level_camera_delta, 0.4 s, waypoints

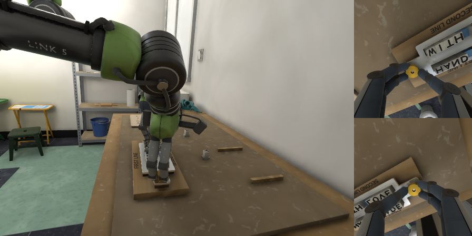R -18 219 349, -1 100 -1, -15 -1 -99, 19, tips 0 -18 144, 12 18 146, -12 18 146. L -77 220 567, 1 100 1, -33 2 -94, 17, tips 0 18 145, 12 -17 146, -12 -16 146. Base. Camera 1080, 2 27 96, 100 -7 0

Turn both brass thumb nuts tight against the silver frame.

R501500500501576499485t500509497i500494498m500493498 L500499500499576502485t500489496i500506498m500506498 B500500500
